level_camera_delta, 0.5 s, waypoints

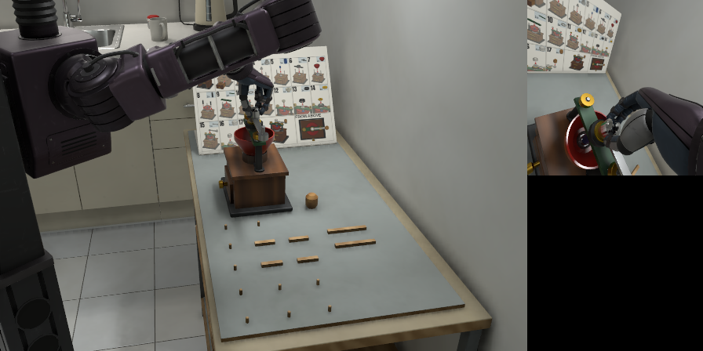R -24 420 1127, -1 100 -1, 74 1 67, 19, tips 8 24 104, 21 55 105, 5 56 105, -8 34 49, -18 33 44. Base. Camera 656, 0 46 89, 100 0 0

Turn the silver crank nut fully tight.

R502498498500581498481t510515496i498491498m500494498r500501498l500502498 B500500500
